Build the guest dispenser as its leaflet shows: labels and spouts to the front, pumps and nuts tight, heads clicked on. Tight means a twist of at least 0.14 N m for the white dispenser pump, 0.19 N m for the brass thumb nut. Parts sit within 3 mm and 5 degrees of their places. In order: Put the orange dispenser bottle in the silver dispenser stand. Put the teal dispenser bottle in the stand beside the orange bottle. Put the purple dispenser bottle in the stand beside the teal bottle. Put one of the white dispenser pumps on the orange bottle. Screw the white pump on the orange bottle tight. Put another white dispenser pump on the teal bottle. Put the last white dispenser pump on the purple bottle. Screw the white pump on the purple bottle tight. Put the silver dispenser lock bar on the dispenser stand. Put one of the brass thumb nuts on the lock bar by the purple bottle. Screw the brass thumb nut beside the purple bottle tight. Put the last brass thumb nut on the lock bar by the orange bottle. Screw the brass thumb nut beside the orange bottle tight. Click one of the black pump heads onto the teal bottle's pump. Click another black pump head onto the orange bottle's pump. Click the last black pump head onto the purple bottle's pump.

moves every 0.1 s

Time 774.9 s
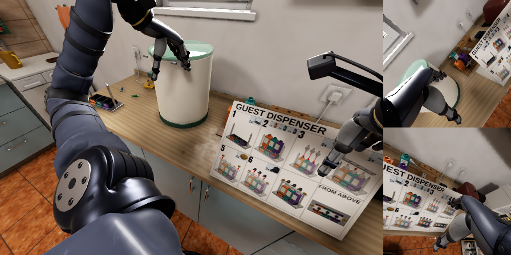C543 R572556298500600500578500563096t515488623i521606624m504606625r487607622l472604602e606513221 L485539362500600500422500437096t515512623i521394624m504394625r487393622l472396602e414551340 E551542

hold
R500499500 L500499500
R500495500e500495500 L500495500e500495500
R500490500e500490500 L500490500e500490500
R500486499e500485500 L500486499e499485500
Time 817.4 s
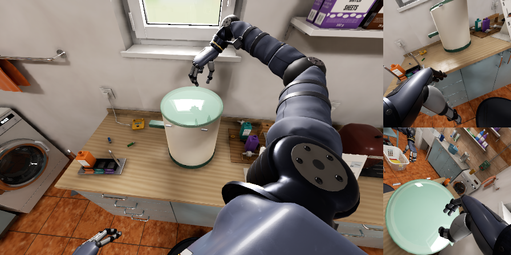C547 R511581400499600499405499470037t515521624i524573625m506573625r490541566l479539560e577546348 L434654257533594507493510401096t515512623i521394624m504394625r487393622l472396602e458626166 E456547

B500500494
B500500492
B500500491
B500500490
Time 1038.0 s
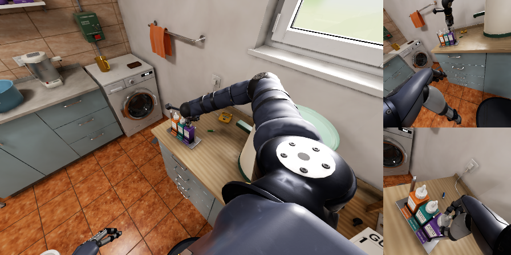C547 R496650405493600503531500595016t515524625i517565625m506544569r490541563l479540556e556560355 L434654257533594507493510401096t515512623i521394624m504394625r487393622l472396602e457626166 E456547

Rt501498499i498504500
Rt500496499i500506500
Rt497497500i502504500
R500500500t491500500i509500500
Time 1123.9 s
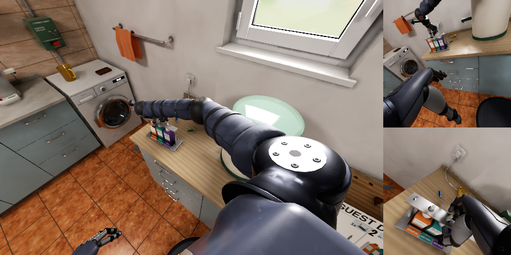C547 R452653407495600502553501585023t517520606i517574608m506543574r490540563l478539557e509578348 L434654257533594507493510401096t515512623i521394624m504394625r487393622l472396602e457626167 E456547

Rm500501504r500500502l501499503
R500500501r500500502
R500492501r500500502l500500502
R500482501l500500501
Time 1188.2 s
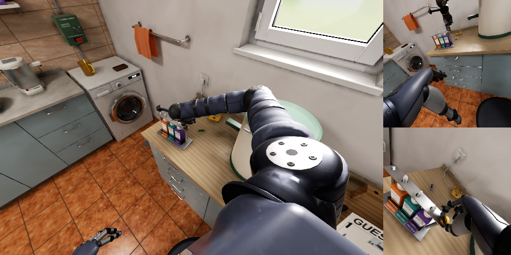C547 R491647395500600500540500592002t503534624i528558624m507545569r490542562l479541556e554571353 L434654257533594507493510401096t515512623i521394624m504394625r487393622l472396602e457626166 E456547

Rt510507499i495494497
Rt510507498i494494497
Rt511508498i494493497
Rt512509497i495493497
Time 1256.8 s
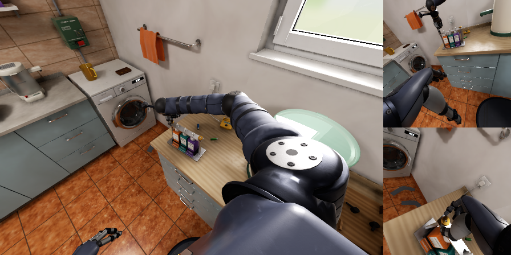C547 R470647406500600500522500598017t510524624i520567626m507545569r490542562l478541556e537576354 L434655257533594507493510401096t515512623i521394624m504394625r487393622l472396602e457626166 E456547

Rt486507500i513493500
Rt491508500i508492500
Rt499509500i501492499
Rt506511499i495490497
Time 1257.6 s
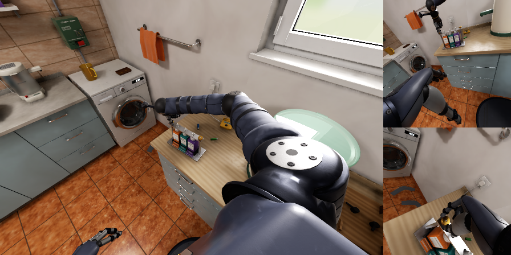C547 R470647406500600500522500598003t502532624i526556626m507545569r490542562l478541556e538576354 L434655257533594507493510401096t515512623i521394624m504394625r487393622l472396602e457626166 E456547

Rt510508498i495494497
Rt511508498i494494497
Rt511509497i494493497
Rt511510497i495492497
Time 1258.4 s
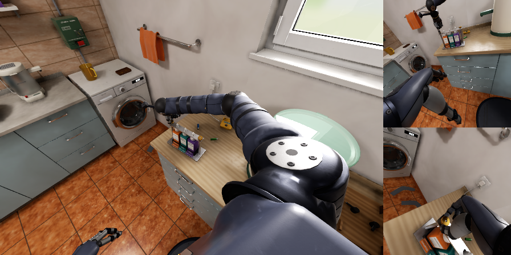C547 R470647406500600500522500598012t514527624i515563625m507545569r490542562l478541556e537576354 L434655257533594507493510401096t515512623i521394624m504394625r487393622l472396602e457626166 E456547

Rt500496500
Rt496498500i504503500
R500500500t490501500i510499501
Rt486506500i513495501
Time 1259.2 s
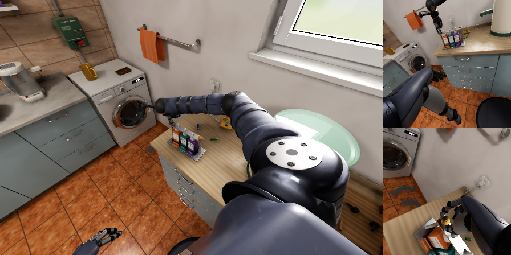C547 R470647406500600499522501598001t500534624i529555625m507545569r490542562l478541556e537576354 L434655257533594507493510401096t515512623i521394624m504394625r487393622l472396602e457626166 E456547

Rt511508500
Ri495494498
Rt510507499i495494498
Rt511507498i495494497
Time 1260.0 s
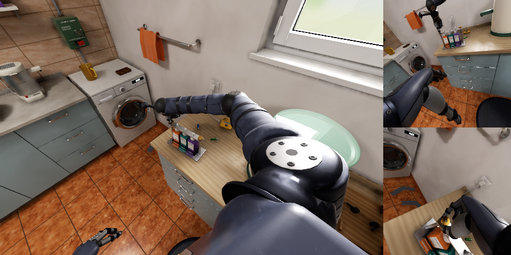C547 R470647406500600500522500598010t510528625i519561626m507545569r490542562l478541556e537576353 L434655257533594507493510401096t515512623i521394624m504394625r487393622l472396602e457626166 E456547

Ri497491497
Rt503501499i497501500
Rt502498499i499504500
Rt501496500i500505500
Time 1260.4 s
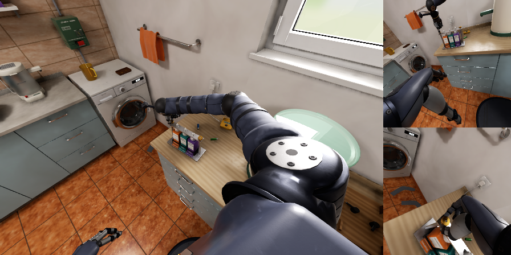C547 R470647406500600500522500598014t514526624i515564626m507545569r490542562l478541556e537576353 L434655257533594507493510401096t515512623i521394624m504394625r487393622l472396602e457626166 E456547

Rt498497500i502504500
Rt492500500i507501500
Rt487504500i512496500
Rt487508500i513493500
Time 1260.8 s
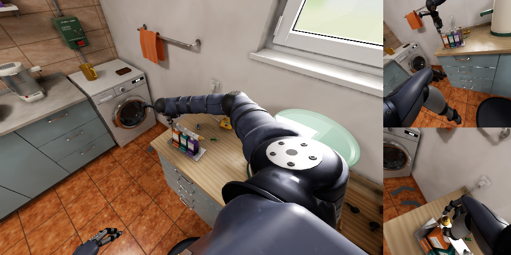C547 R470647406500600500522500598015t506525624i523566626m507545569r490542562l478541556e537576354 L434655257533594507493510401096t515512623i521394624m504394625r487393622l472396602e457626166 E456547

Rt492508500i507492500
Rt500509499i500491498
Rt508511499i495489497
Rt510511499i494489497
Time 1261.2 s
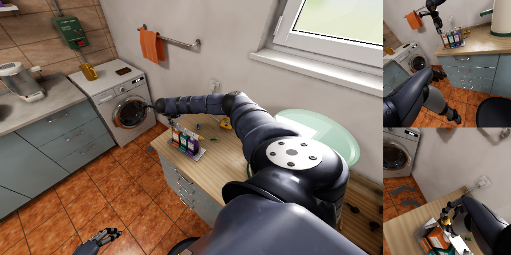C547 R470647406500600499522501598001t500534624i528555625m507545569r490542562l478541556e537576354 L434655257533594507493510401096t515512623i521394624m504394625r487393622l472396602e457626166 E456547

Rt510507499i495494498
Rt510507499
Rt510507499i495494497
Rt511508498i495494497
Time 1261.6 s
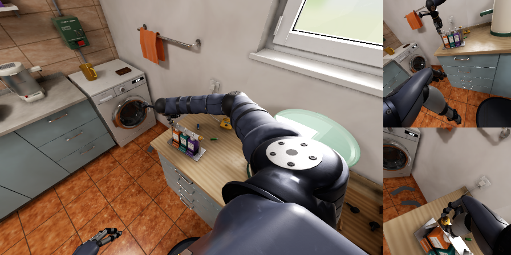C547 R470647406500600500521500598005t503531625i525557625m507545569r490542562l478541556e537576354 L434655257533594507493510401096t515512623i521394624m504394625r487393622l472396602e457626166 E456547

Rt512509498i495494497
Rt512509497i495493497
Rt511511497i495492497
Ri496491497
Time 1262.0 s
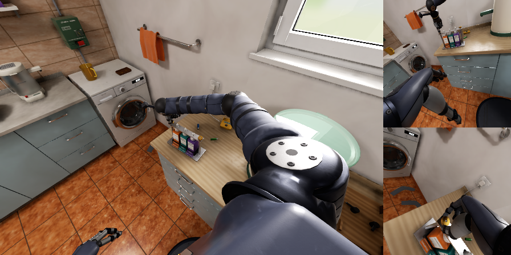C547 R470647406500600500522500598010t511528625i518561626m507545569r490542562l478541556e537576353 L434655257533594507493510401096t515512623i521394624m504394625r487393622l472396602e457626166 E456547

Rt508512497
Rt502499499i498503500
Rt501496499i499505500
Rt499496500i500505500
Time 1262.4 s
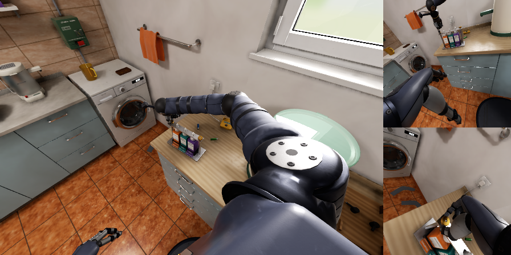C547 R470647406500600500521500598015t514525624i516565626m507545569r490542562l478541556e537576354 L434655257533594507493510401096t515512623i521394624m504394625r487393622l472396602e457626166 E456547

Rt495498500i505502500
Rt489502500i511498500
Rt486507500i513494500
Rt490509500i510493500
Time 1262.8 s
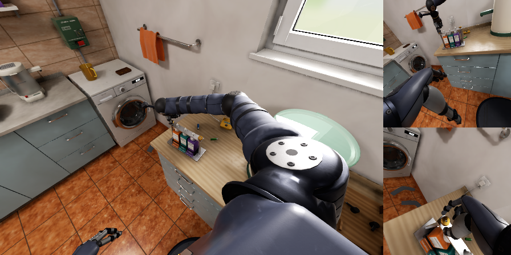C547 R470647406500600500522501598013t503526624i526564626m507545569r490542562l478541556e537576353 L434655257533594507493510401096t515512623i521394624m504394625r487393622l472396602e457626166 E456547

Rt497509500i503492499
Rt505510499i497490498
Rt509511499i493489497
Rt510508500
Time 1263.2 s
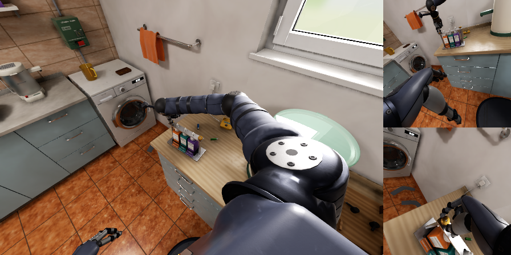C547 R470647406500600499522501598001t501534624i528555625m507545569r490542562l478541556e537576354 L434655257533594507493510401096t515512623i521394624m504394625r487393622l472396602e457626166 E456547

Ri496494498
Rt510507499i496494497
Rt511507498i495494497
Rt511508498i494494497
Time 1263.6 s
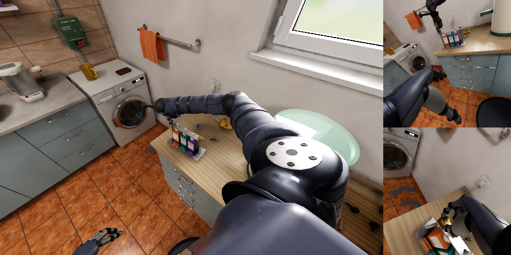C547 R470647406500600500521501598006t505531625i524558626m507545569r490542562l478541556e537576354 L434655257533594507493510401096t515512623i521394624m504394625r487393622l472396602e457626166 E456547

Rt511509497i494494497
Rt511510497i495493497
Rt510511496i496492496
Rt509512497i497491497
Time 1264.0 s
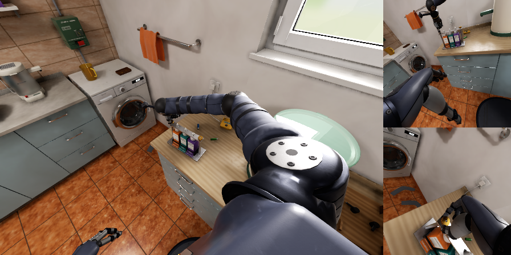C547 R470647406500600500522500598010t512528625i517562625m507545569r490542562l478541556e537576353 L434655257533594507493510401096t515512623i521394624m504394625r487393622l472396602e457626166 E456547

Rt503500499i497502500
Rt501497499i499504500
Rt500496500i500505500
Rt496498500i503503500
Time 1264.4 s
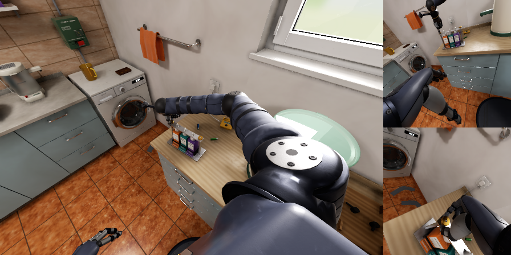C547 R470647406500600500522500598016t514524624i516566626m507545569r490542562l478541556e538576354 L434655257533594507493510401096t515512623i521394624m504394625r487393622l472396602e457626166 E456547

Rt491501500i509500500
Rt487505500i513495500
Rt487508500i512493500
Rt494508500i506492500
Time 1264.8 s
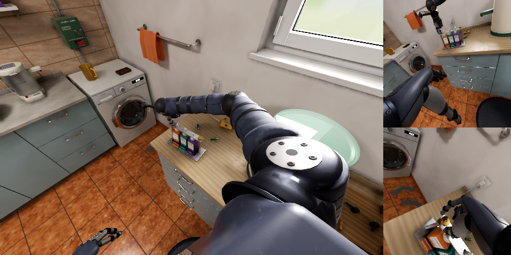C547 R470647406500600500522501598008t499530624i530561626m507545569r490542562l478541556e537576354 L434655257533594507493510401096t515512623i521394624m504394625r487393622l472396602e457626166 E456547

Rt502510500i498491499
Rt509511499i494489497
Rt509511499i493490497
Rt510507499i496494497
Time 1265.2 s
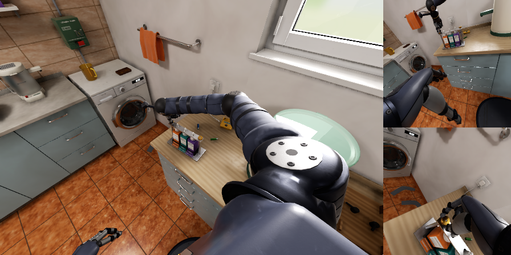C547 R470647406500600499522501598001t501534624i527555625m507545569r490542562l478541556e537576354 L434655257533594507493510401096t515512623i521394624m504394625r487393622l472396602e457626166 E456547

Rt510506499i496494497
Rt511506499i495494497
Rt511507498
Rt511508498i494494497
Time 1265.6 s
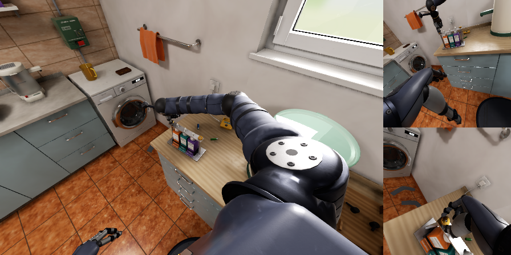C547 R470647406500600500522501598007t505530624i524558626m507545569r490542562l478541556e537576353 L434655257533594507493510401096t515512623i521394624m504394625r487393622l472396602e457626166 E456547

Rt512510497i495493497
Rt511511497i495492497
Rt510512497i496491497
hold
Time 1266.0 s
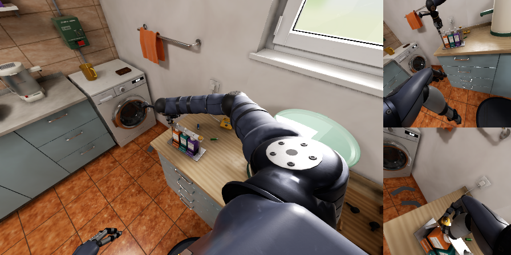C547 R470647406500600500521500598010t512528625i517561626m507545569r490542562l478541556e537576353 L434655257533594507493510401096t515512623i521394624m504394625r487393622l472396602e457626166 E456547

Rt503498500i498503500
Rt501496500i499506500
Rt499496500i501505500
Rt493499500i506502500
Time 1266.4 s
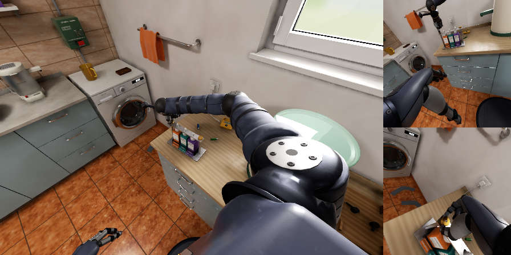C547 R470647406500600500522500598016t513524625i516566626m507545569r490542562l478541556e537576354 L434655257533594507493510401096t515512623i521394624m504394625r487393622l472396602e457626166 E456547

Rt488503500i512497500
Rt486507500i513494500
Rt491508499i508493499
Rt499509499i501492499
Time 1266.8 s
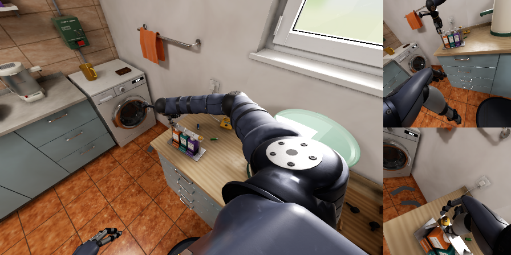C547 R470647406500600499522501598008t498530625i530561626m507545569r490542562l478541556e538576353 L434655257533594507493510401096t515512623i521394624m504394625r487393622l472396602e457626166 E456547

Rt507510499i496490498
Rt510511499i494489497
Rt510507500i495493498
Rt510506500
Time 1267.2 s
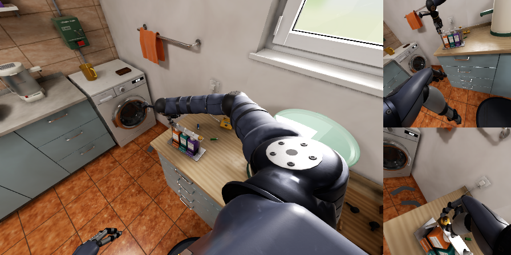C547 R470647406500600500522500598002t501534624i527556625m507545569r490542562l478541556e537576354 L434655257533594507493510401096t515512623i521394624m504394625r487393622l472396602e457626166 E456547

Rt511506499i496494497
Rt512507498i495494497
Rt512507498i494494497
Rt513508498i494493497
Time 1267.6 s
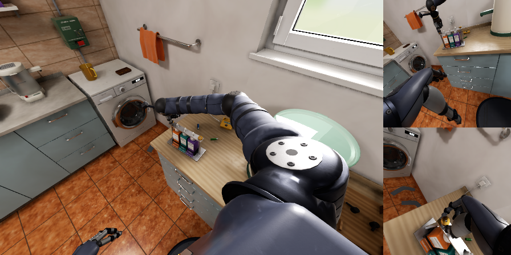C547 R470647406500600500521500598006t503531624i522559625m507545569r490542562l478541556e537576353 L434655257533594507493510401096t515512623i521394624m504394625r487393622l472396602e457626166 E456547

Rt513509498i495493497
Rt514510497i496492497
hold
Rt509509498i498492498
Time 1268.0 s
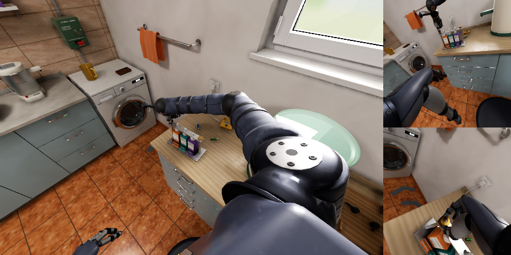C547 R470647406500600500521500598009t507529624i517561626m507545569r490542562l478541556e538576353 L434655257533594507493510401096t515512623i521394624m504394625r487393622l472396602e457626166 E456547

Rt508503500i499499499
Rt507496501i498505500
Rt507496500i499506500
hold
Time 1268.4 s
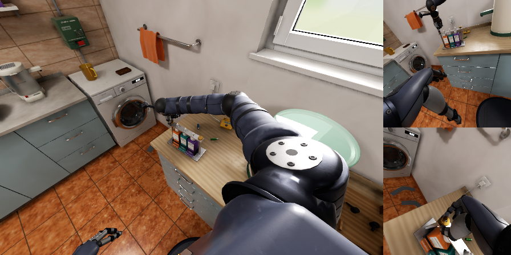C547 R470647406500600500521500598016t513525624i516566626m507545569r490542562l478541556e538576354 L434655257533594507493510401096t515512623i521394624m504394625r487393622l472396602e457626166 E456547

hold
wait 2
Rm500500501
Rt501501501i499501500m499499504r500498504l501499502
Rl501498503
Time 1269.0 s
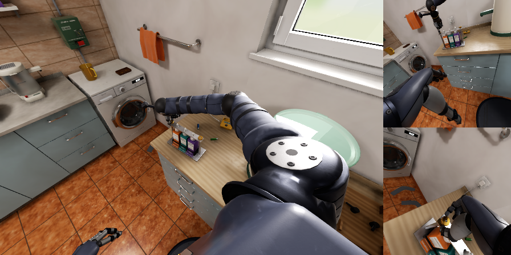C547 R470647406500600500522501598017t514524624i516567626m507545570r490542562l478541556e537576354 L434655257533594507493510401096t515512623i521394624m504394625r487393622l472396602e457626166 E456547

R500499500m500499504
R500492500t501500500m500500502
R500485500l500500501e503490503
R500480500
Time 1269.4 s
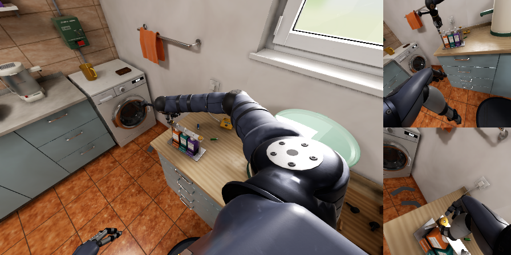C547 R470644406500600500522500598016t515525624i515568626m506543574r490540566l479539559e538574354 L434655257533594507493510401096t515512623i521394624m504394625r487393622l472396602e457626166 E456547

R500480499
R501488499
R500496500
hold
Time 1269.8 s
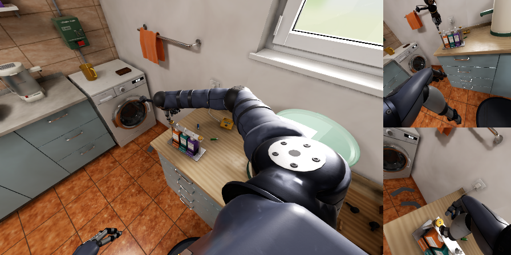C547 R470639406500600500522500598016t515525624i515568626m506544574r490540566l478539560e539572355 L434655257533594507493510401096t515512623i521394624m504394625r487393622l472396602e457626166 E456547

hold
hold
hold
Rt500499500i500503500m500500501
Rt500490502i501512502m499500512
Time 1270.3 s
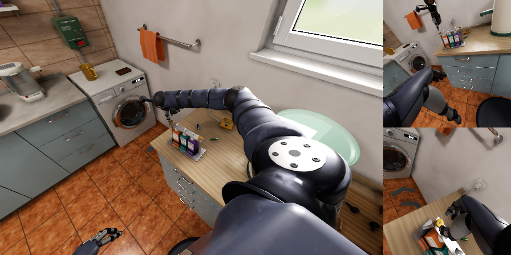C547 R470639406500600500522500598018t515524625i515570626m506543575r490540566l478539560e539572355 L434655257533594507493510401096t515512623i521394624m504394625r487393622l472396602e457626166 E456547

Rt500481502i504522502m498514535
Rt500471500i506524500m498545547
Rt501476498i505518498m500553535
Rt500484497i505514497m502542514
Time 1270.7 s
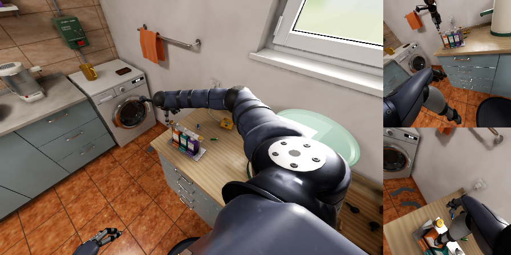C547 R470639406500600499522501598084t515494625i521598626m505589625r490540566l478539560e539572355 L434655257533594507493510401096t515512623i521394624m504394625r487393622l472396602e457626166 E456547

Rt500491498i503509498m502520501
Ri502506499m501512500
hold
Rt500501500i500499500m500499500
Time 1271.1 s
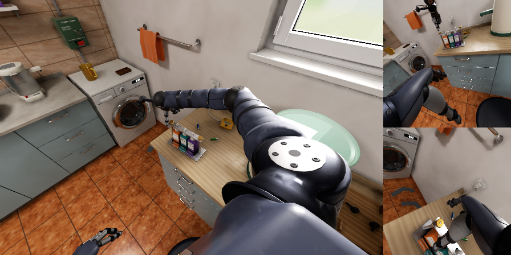C547 R470639406500600499522501598096t515488623i523604625m506605626r490540566l478539560e539572355 L434655257533594507493510401096t515512623i521394624m504394625r487393622l472396602e457626166 E456547

R501501500500498500500t500509501i500492500m500489499
R501504499500496500500t500516501i500489500m500489500
R501507499500492500500t500515501i501491500m500488500
R501509499500489499500t500512500i501490499m500488500
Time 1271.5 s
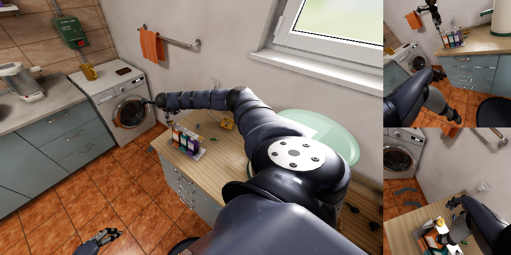C547 R470641406500600499513501599072t515504625i524592626m506591625r490540566l478539560e541572355 L434655257533594507493510401096t515512623i521394624m504394625r487393622l472396602e457626166 E456547

R501509499500489500500t500513500i500489500m500488500
R501508499500492500500t500513500i500489500m500488500
R501505499501495500500t500512500i500488500m500488500
R500502500t500501500i500496500m500496500
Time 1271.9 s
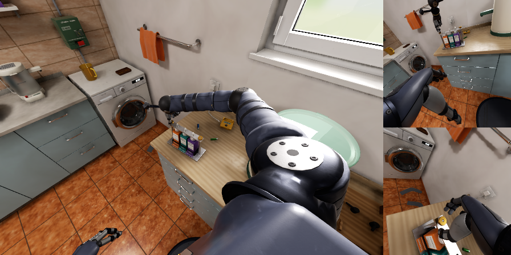C547 R470644405501600500502500600042t515519625i524577625m506575625r490540566l478539560e543573354 L434655257533594507493510401096t515512623i521394624m504394625r487393622l472396602e457626166 E456547

Rt500503500i500497500m500498500r500500499l500500499
Ri500496500m500496500r500500501l501500500
Rt500504500i500495500
Rt500502500i500499500m500499500r500500501
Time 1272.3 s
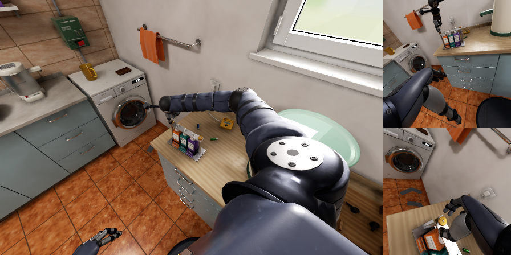C547 R470644406500600500502500600037t515521625i524573625m506572625r490540566l479539560e543573354 L434655257533594507493510401096t515512623i521394624m504394625r487393622l472396602e457626166 E456547

Rt500507499i500497499m500498499r500500498l500500499
Rt500502500i500498500m500499500r500500499l500500499
Rt500505499i500496500m500496500r500500498l500500499
Rt500498500i500500501m500500501r500500501l500500501
Ri500501500m500501500
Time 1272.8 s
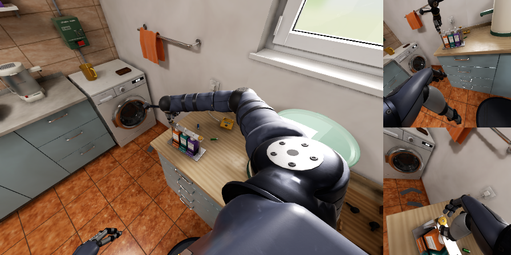C547 R470644406500600500502500600031t515524624i524571626m506570625r490540565l479539559e543573354 L434655257533594507493510401096t515512623i521394624m504394625r487393622l472396602e457626166 E456547

R500505500
R500512500
R500512500
R500505500
